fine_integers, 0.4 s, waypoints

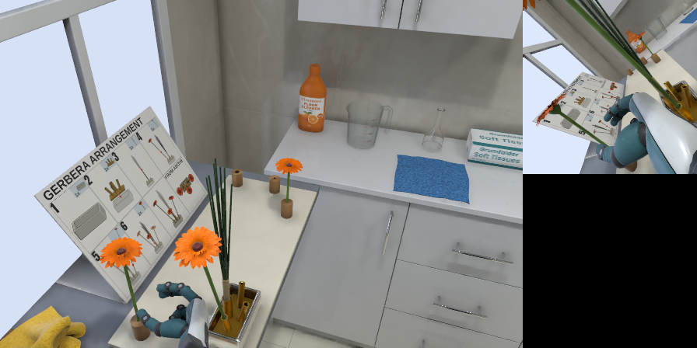R 705 -365 148, 90 -41 -11, -42 -91 1, 38, tips 15 20 125, 24 73 125, 7 73 125, -10 40 66, -21 39 59. Base. Camera 476 103 759, 7 -82 -57, -100 -8 0
70517,-36521,14806,20981,-4432,18730,3811,1497,2000,12453,2361,7291,12536,651,7332,12541,-976,4045,6575,-2100,3895,5948,0,0,0

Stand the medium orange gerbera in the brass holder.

70997,-37009,15117,20958,-4512,18755,3731,1501,2154,12454,2363,7197,12537,650,7190,12544,-979,4046,6525,-2075,3888,5954,8,11,0
